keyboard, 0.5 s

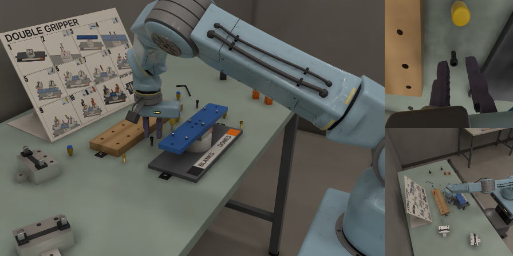R -101 511 973, 0 100 -1, 100 0 -9, 20. Base. Camera 549, 1 45 89, 100 -2 0

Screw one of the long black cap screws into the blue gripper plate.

> d1 f4 x20
